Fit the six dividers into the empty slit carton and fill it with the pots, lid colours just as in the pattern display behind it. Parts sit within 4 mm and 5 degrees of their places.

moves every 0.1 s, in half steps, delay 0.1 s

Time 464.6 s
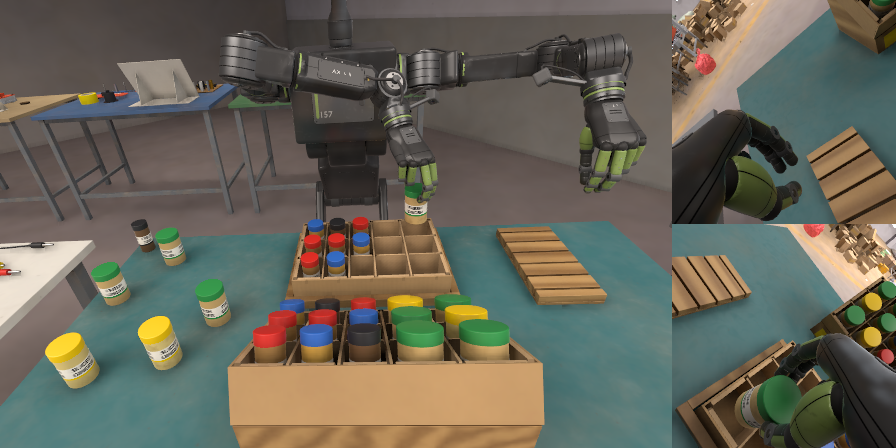C531 R540592428500600501537501407044t515515625i523574625m506574625r490542556l478542551e455527442 L611578400500600500505500600015t515468624i524438626m507438625r490459566l479461559e634541496

hold
hold
hold
hold
R496498502
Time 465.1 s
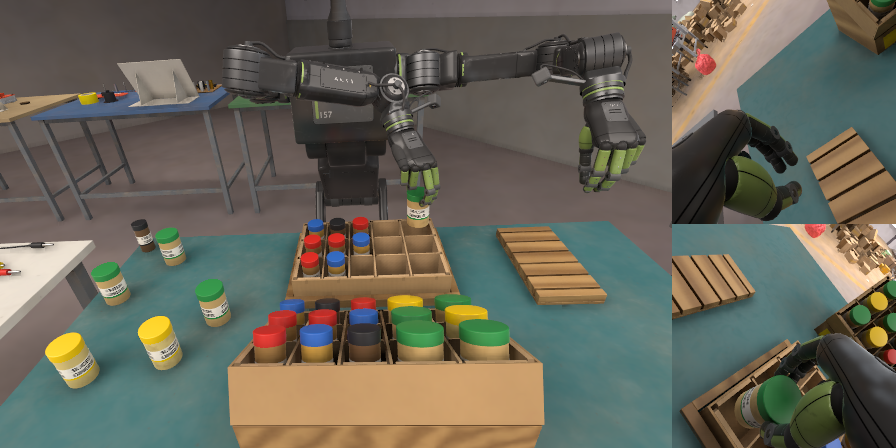C531 R540592428500600500537500407044t515515625i523574625m506574625r490542556l478542551e455527442 L611578400500600500505500600015t515468624i524438626m507438625r490459566l479461559e634541496

R494496502
hold
hold
R498498502
Rt500512498i500495499m500493498r500501499
R498512502500500502500e508520496
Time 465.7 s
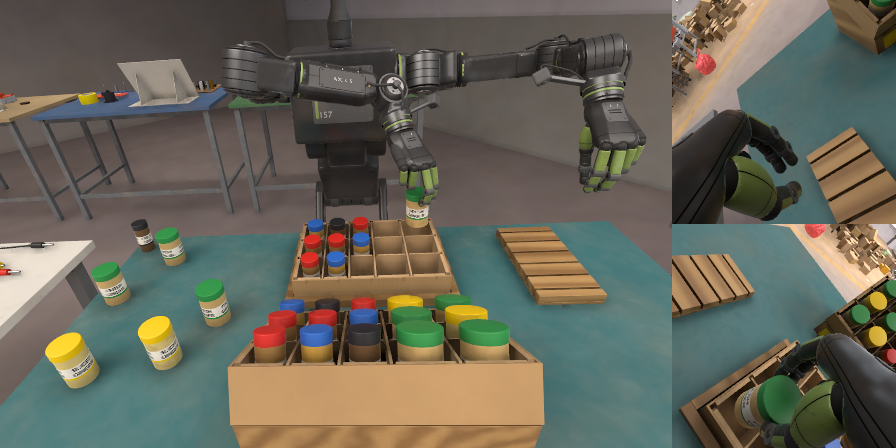C531 R539592428500600500537500407044t515515625i524574625m506574625r490542556l478542551e454527442 L611578400500600500505500600015t515468624i524438626m507438625r490459566l479461559e634541496

R500534502500500506500e510554490
R500552502e514576490
R500562502498500502500e508588492
R498556504e502584496 Le500498502
R498540504500500500500e502568500
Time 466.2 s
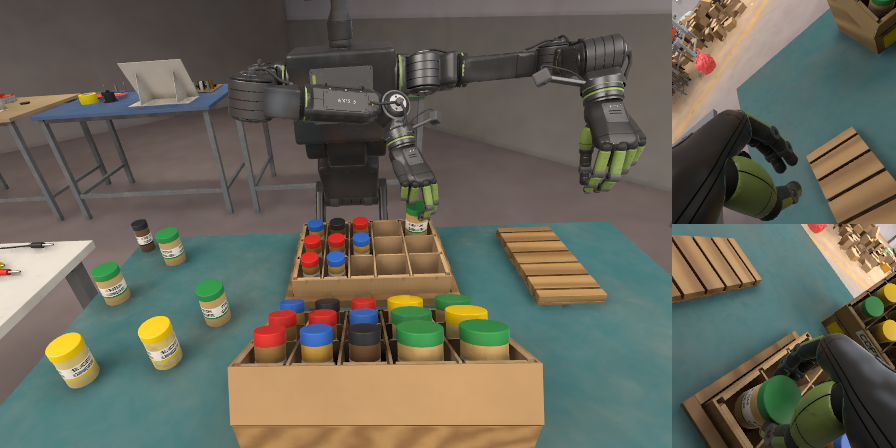C531 R540606428497600500537501407044t515515624i524574625m506574625r490543556l478542551e455546440 L611578400500600500505500600015t515468624i524438626m507438625r490459566l479461559e634541496

R498524502e502546502
Re504524502
R498500502
hold
hold
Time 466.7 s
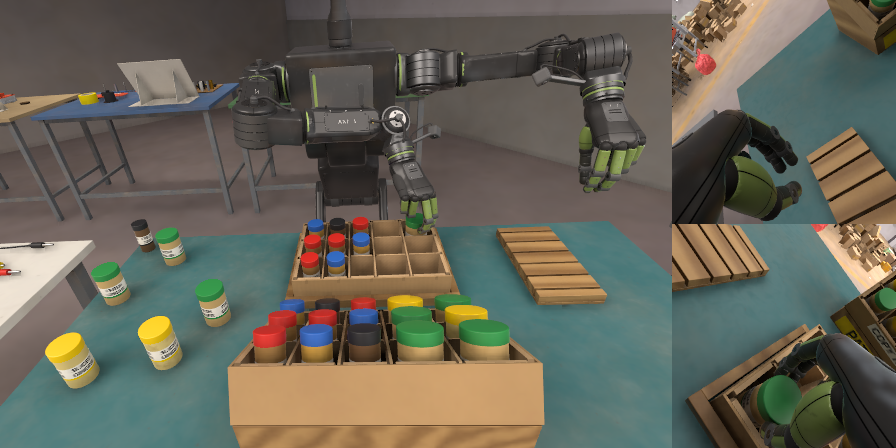C531 R540609428497600500537501407044t515515624i524574625m506574625r490543556l478542551e455552440 L611578400500600500505500600015t515468624i524438626m507438625r490459566l479461559e634541497

Rt500506500i500498500m500496499
Rt500499500i500499500m500499500
Rt500498500i500502500m500502500
Rt500496500i500504500m500505500
Rt500496500i500508500m500508500r500499502l500499501
Rt500497500r500497503l500498504
Rt500501500r500498506l500499503
Rt500501500r500499504l501499505
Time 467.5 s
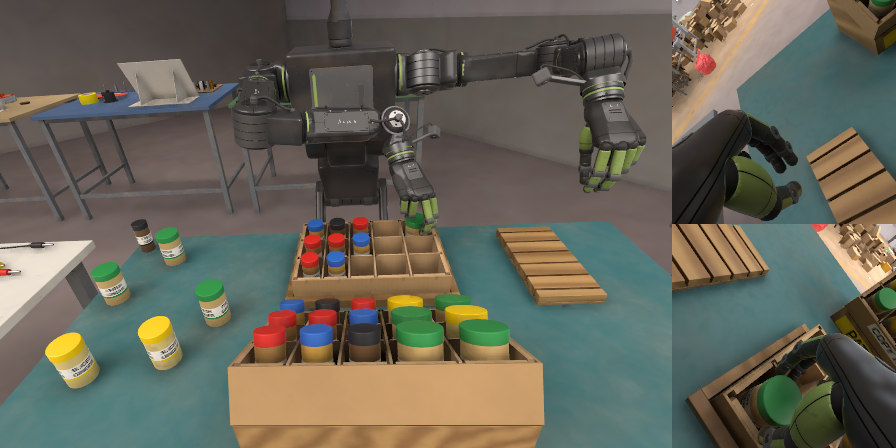C531 R540609428497600500537501407057t515510624i524582625m506582625r490540559l478540554e455552440 L611578400500600500505500600015t515468624i524438626m507438625r490459566l479461559e634541497

R498484502e500502500
R496458502t500501500r500500502l501499504e496506500
R476450502500498500500r500500502l500500502
R442462503500496500500r500500502l500500502
R408478504500492500500r500500502
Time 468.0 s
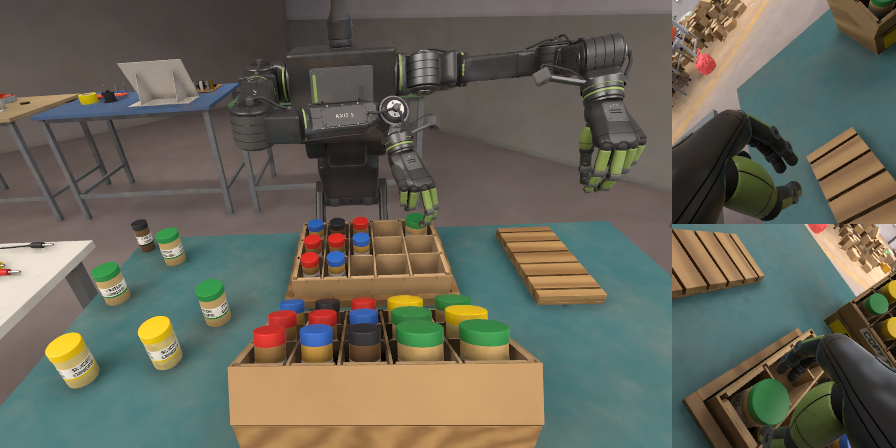C531 R534601428497600500539501408056t515512624i524582625m506582625r490540563l479539559e448551440 L611578400500600500505500600015t515468624i524438626m507438625r490459566l479461559e634541497

R382490502500490498500r500500502
R370498504500488498500r500500502e360494522
R366500504500488500500
R366498506502488500500
R366496504502488500500
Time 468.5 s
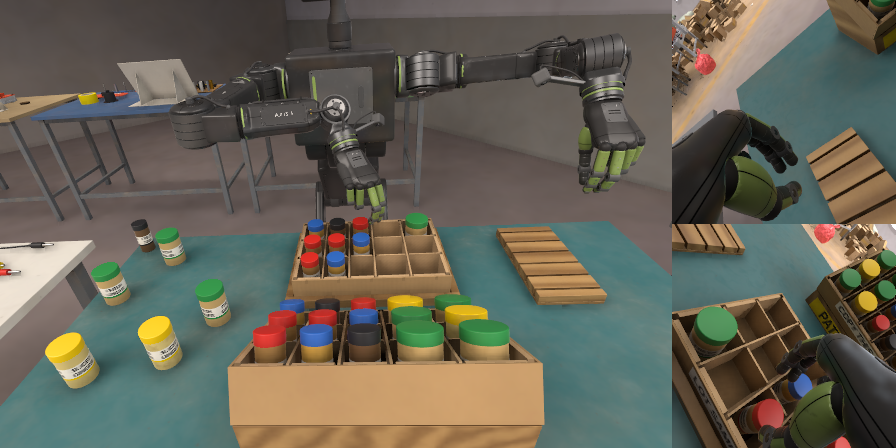C531 R500600428498600499548500412056t515512624i524582625m506582625r490540566l479539560e411551448 L611578400500600500505500600015t515468624i524438626m507438625r490459566l479461559e634542496

R366498504502488500500e365492590
R366500504502490500500e376484604
R366500504502490500500
R366500504500488500500
R366498504500488500500
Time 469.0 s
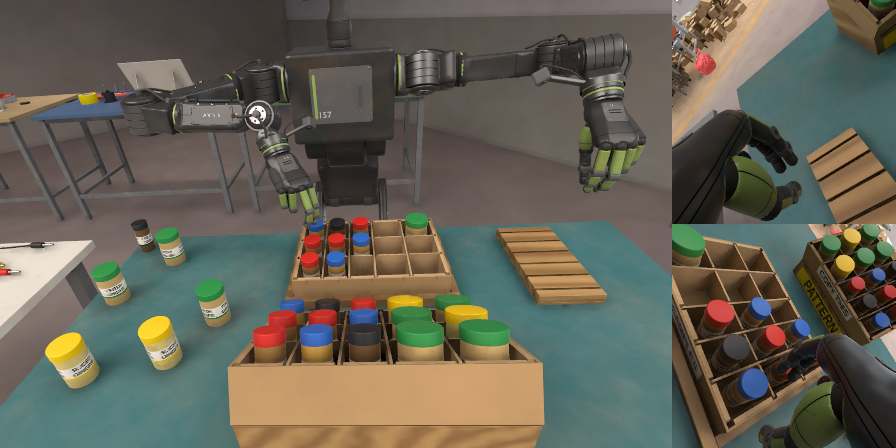C531 R464600429499600499557500418056t515512624i524582625m506582625r490540566l479539560e379549478 L611578400500600500505500600015t515468624i524438626m507438625r490459566l479461559e634541497

R364498504502488500500
R364498502502488500500
R366498502500488498500
R366500504500488500500
R366500504500488500500
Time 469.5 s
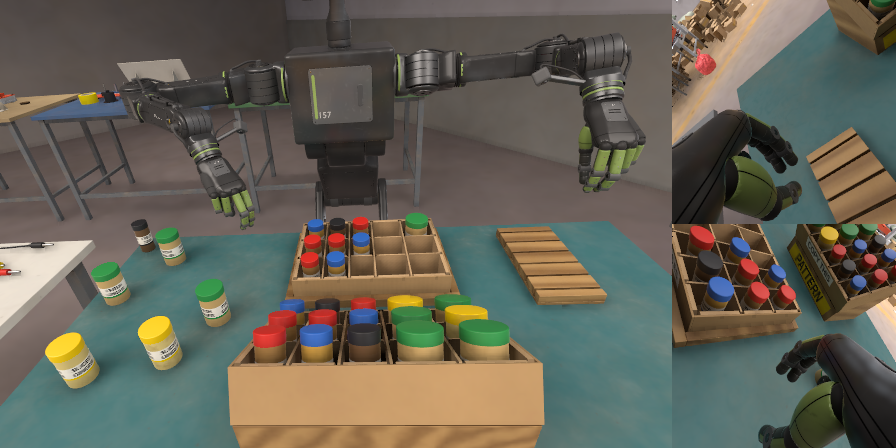C531 R432600430500600500565500424056t515512624i524582625m506582625r490540566l479539560e368547509 L611578400500600500505500600015t515468624i524438626m507438625r490459566l479461559e634541496

R368500504500488500500
R372500502500488500500
R388502502502490500500
R414502501500492500500
R446502503500494502500
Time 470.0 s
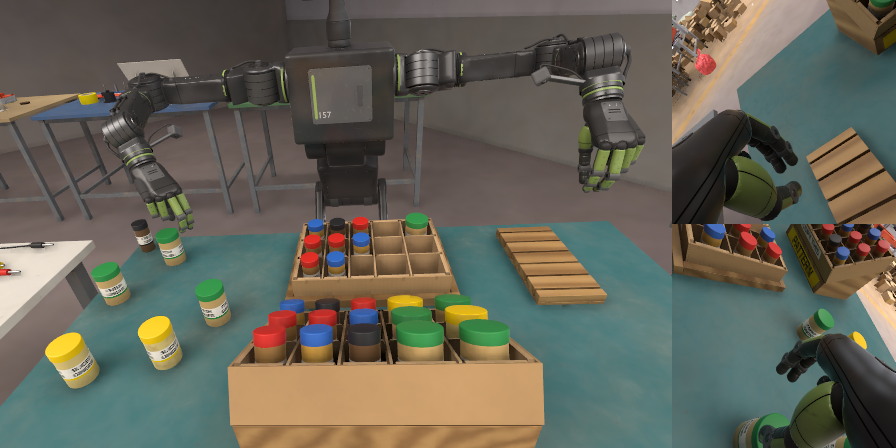C531 R397601430501600500572499431056t515512624i524582625m506582625r490540566l479539560e368547519 L611578400500600500505500600015t515468624i524438626m507438625r490459566l479461559e634541496

R478500502
hold
R502498500500500500500
hold
hold
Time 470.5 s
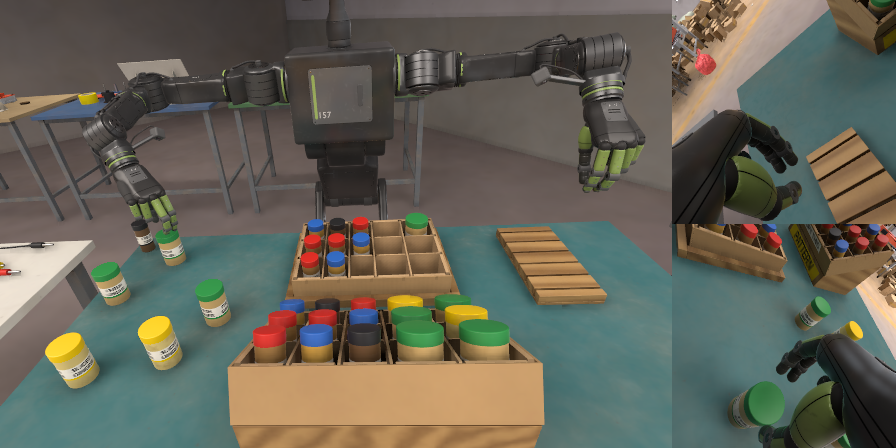C531 R394601430500600500573500432056t515512624i524582625m506582625r490540566l479539560e368547519 L611578400500600500505500600015t515468624i524438626m507438625r490459566l479461559e634541496

R500518500t500499500i499501500m500501500
R500536498
R500542498
R500536500t500499500
R500520502
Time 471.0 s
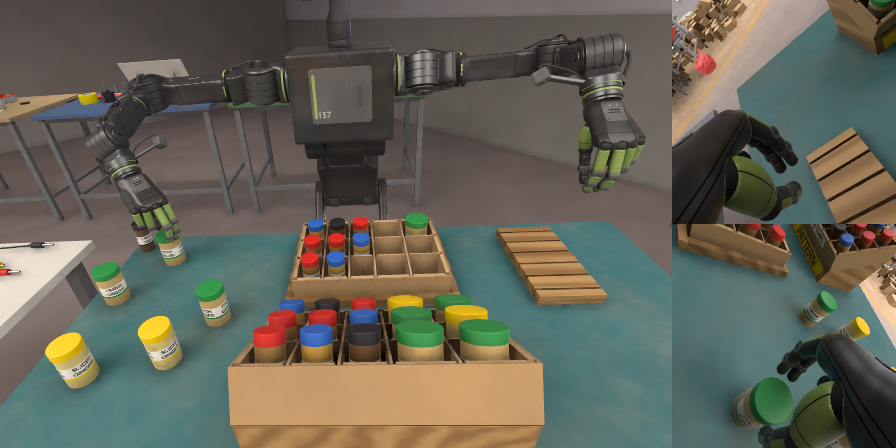C531 R394608430500600500573500432057t515511624i523583625m507583625r490540566l479539560e368547517 L611578400500600500505500600015t515468624i524438626m507438625r490459566l479461559e634541496

hold
hold
R500498502
hold
R502498502
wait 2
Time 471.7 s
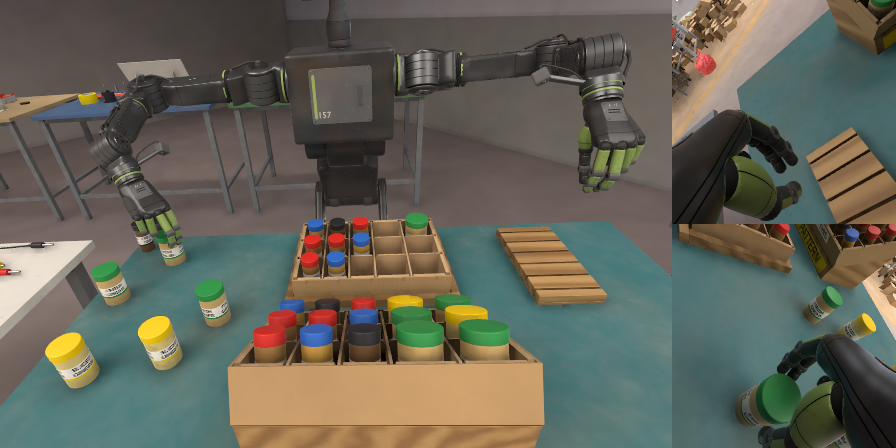C531 R394610430500600500573500432057t515511624i523583625m507583625r490540566l479539560e368547517 L611578400500600500505500600015t515468624i524438626m507438625r490459566l479461559e634541496

hold
Rt500505500i500495500m500495500
hold
Ri500495500m500495500
Rt500504500i500495500m500495500
Rt500504500i500495500m500495500
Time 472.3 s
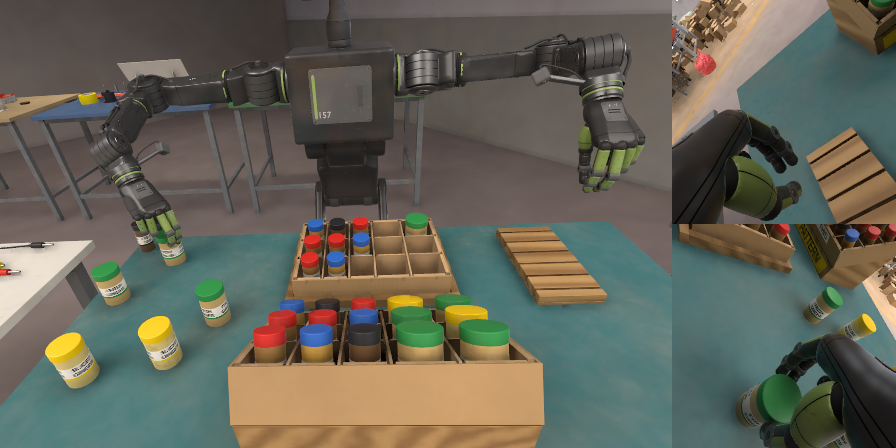C531 R394610430500600500573500432046t515515625i523576625m506576626r490540566l479539560e368547517 L611578400500600500505500600015t515468624i524438626m507438625r490459566l479461559e634541496

Rt500499500i500499500m500495500
Rt500503500i500499500m500499500
Rt501508499i500498500m500498499r500500498l500500498
Rt501514498i500495499m500497498r500500497
Rt501512498m500495498l501500497
R502482500t500512498i499493499m500493498r500500497
R502450500r500500497l501501498
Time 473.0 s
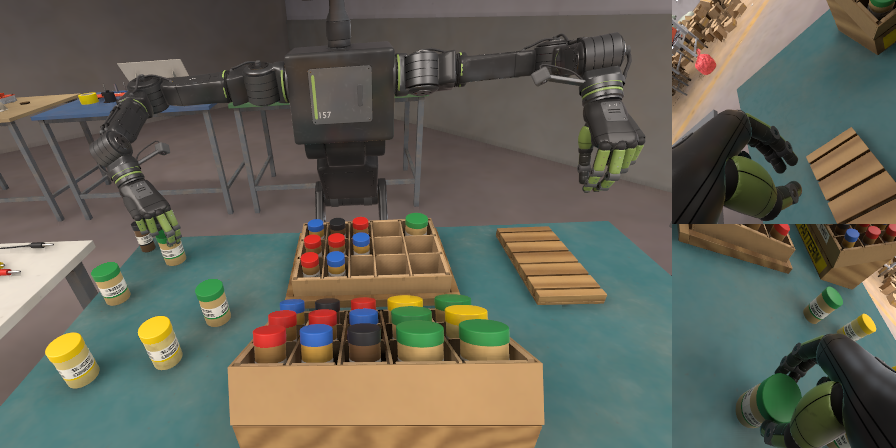C531 R394610430500600500573500432044t515517624i524576625m507576625r490540563l479539557e368547517 L611578400500600500505500600015t515468624i524438626m507438625r490459566l479461559e634541496

R510414500l500500498
R526392498500502500500r500500497l500500498
R552392493500504500500
R582410489500508500500t501512498m500494499r500501497l500501498
R606438484500510500500e503490456
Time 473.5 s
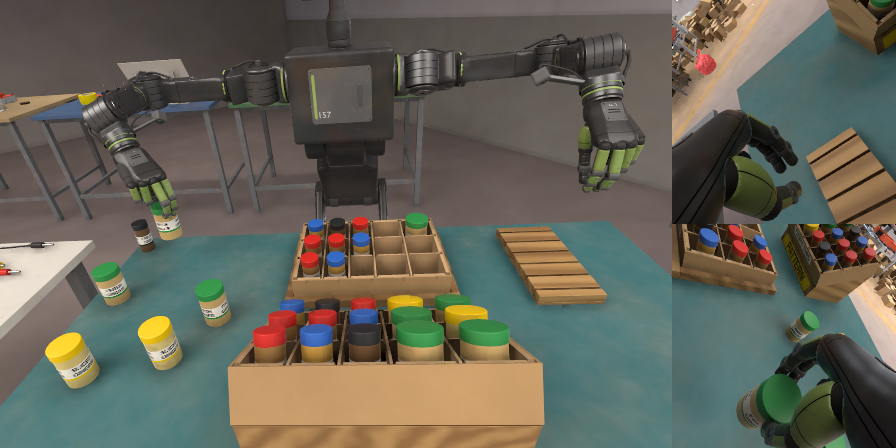C531 R405584429500600500571500429044t515516624i523576625m507575625r491540559l479540554e368546515 L611578400500600500505500600015t515468624i524438626m507438625r490459566l479461559e634541496

R620466482500512500500e505486444 Le498494502
R626486482500512500500r499501498l500501498e511490432
R628496484500514500500e515490424
R628498484500514498500
R628496484500512498500r500502499
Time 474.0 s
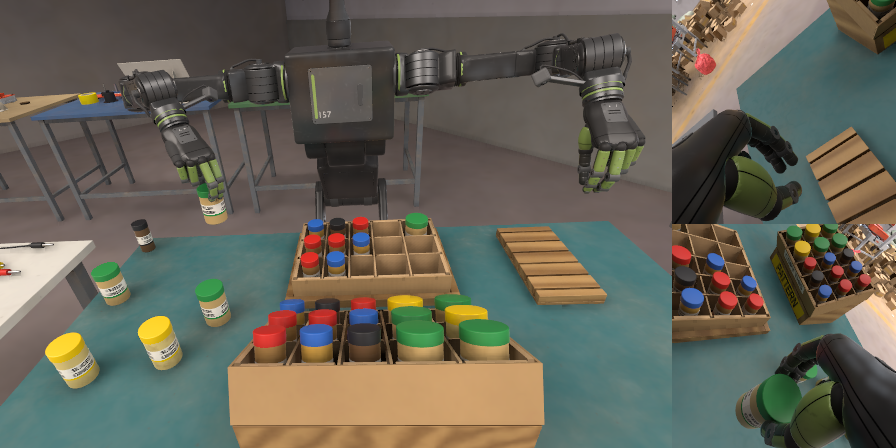C531 R439580423500600500562500422044t515516624i523576625m507575625r490542556l478541551e371542496 L611578400500600500505500600015t515468624i524438626m507438625r490459566l479461559e634541496

R628498484500512500500
R626498484500514500500
R626498484498514498500e570476393
R626498486498514498500
R626496486498514500500
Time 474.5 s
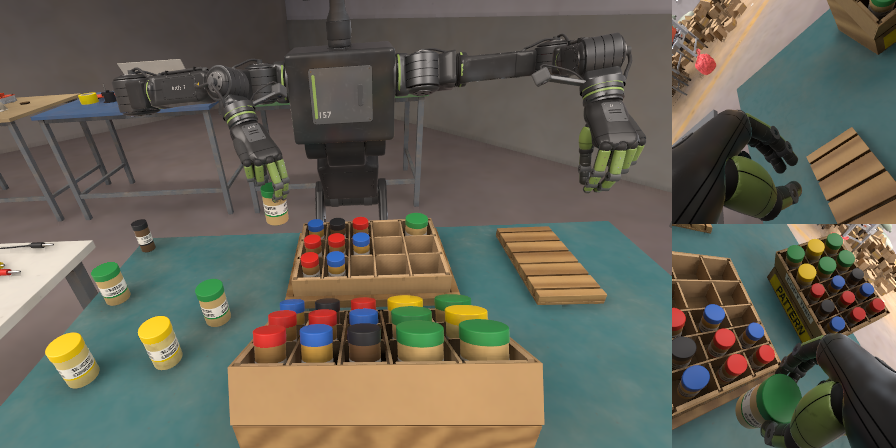C531 R470580419500600500554500416044t515516624i523576625m507575625r490543556l478541551e388537466 L611578400500600500505500600015t515468624i524438626m507438625r490459566l479461559e634541497

R626498484500512500500
R626496484500512498500e615484420
R626498484498514498500e623484432
R620496486498512500500e623484446
R614498488498510500500
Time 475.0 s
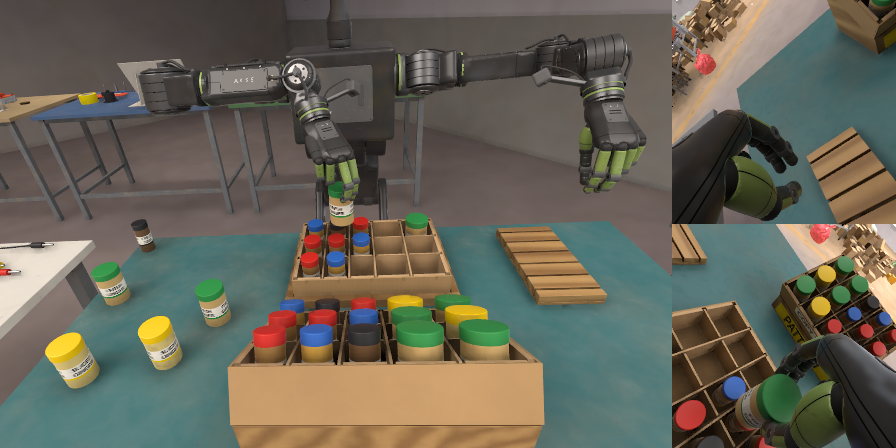C531 R505580414500600500543500410044t515517624i523576625m507575625r490543556l478541551e420533446 L611578400500600500505500600015t515468624i524438626m507438625r490459566l479461559e634541497

R590510490498510500500
R556532493
R524548498500502498500
R506556500
R498544502
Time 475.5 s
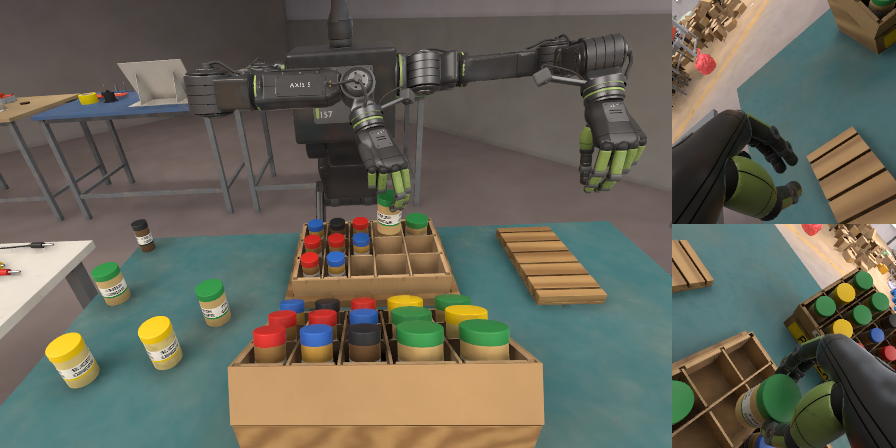C531 R522590411500600500538501407044t515517624i523576625m507575625r490543556l478541551e435538441 L611578400500600500505500600015t515468624i524438626m507438625r490459566l479461559e634541497

R498520504
hold
hold
hold
hold
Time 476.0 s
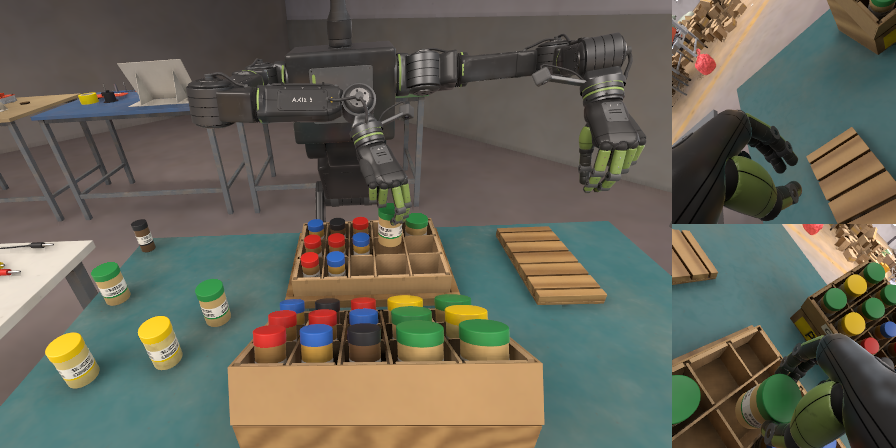C531 R522593412500600500538500408044t515517624i523576625m507575625r490543556l478541551e435540441 L611578400500600500505500600015t515468624i524438626m507438625r490459566l479461559e634541497

hold
R494496500
hold
hold
hold
R498522504498500498500e500506500
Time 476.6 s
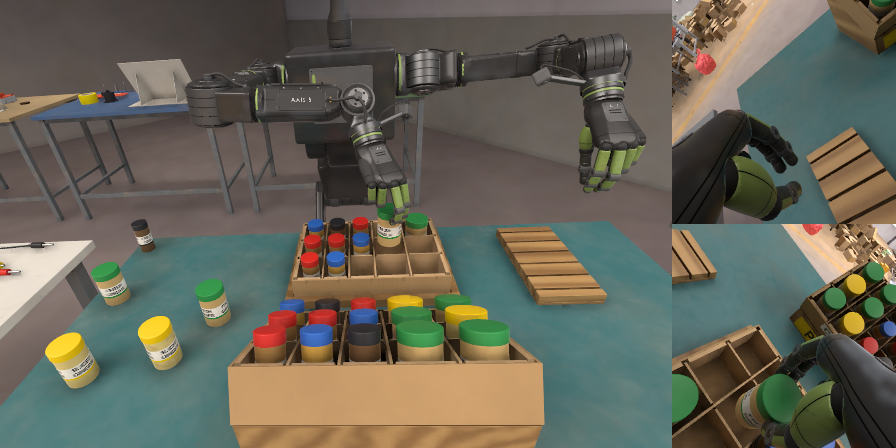C531 R522592411500600500538500408044t515517624i523576625m507575625r490543556l478541551e435540441 L611578400500600500505500600015t515468624i524438626m507438625r490459566l479461559e634541497

R496548504
R496560504
R498558502500500498500
R498548502
R496534502
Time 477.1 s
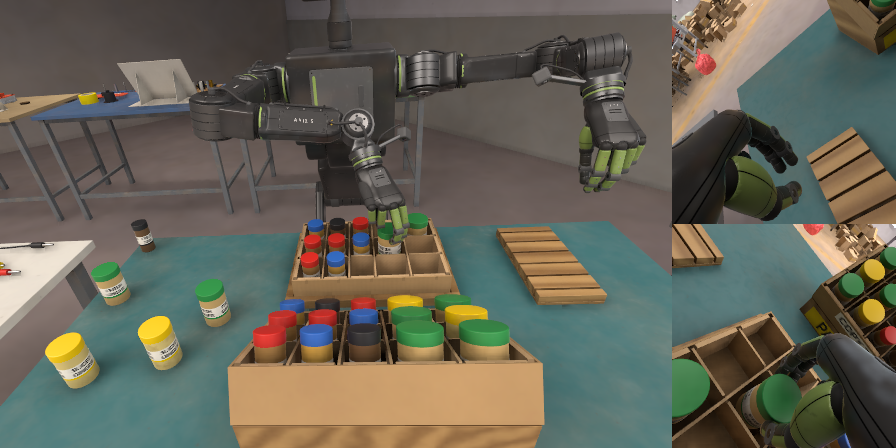C531 R522608412501600500538499408044t515517624i523576625m507575625r490543556l478541551e435548441 L611578400500600500505500600015t515468624i524438626m507438625r490459566l479461559e634542496

R498516502
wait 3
Rt501506500i500497500m500497500
Rt500501500i500500501m500499500
Rt500498500i500502500m500502500
Rt500496500i500504500m500504500
Rt500495500i500506499m500507500r500499502l500499501
